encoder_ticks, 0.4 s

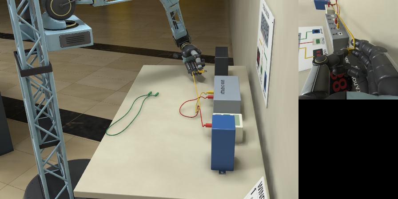R joints 0 81 25 74 -83 95 -18, 765 -53 861, -8 -92 -39, 10 38 -92, 5, tips 0 -10 173, 30 15 179, 0 18 179, -30 -27 135. Torso joints 651. Base. Camera -224 -1783 1579, 33 85 -41, 92 -39 -5
2047,2972,2332,2889,1100,3127,1844,5,0,-10,173,30,15,179,0,18,179,-30,-27,135,651,0,0,2048

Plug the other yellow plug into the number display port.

2017,2993,2314,2861,1041,3114,1809,0,0,9,162,30,15,179,0,-9,167,-30,-27,135,652,0,0,2048
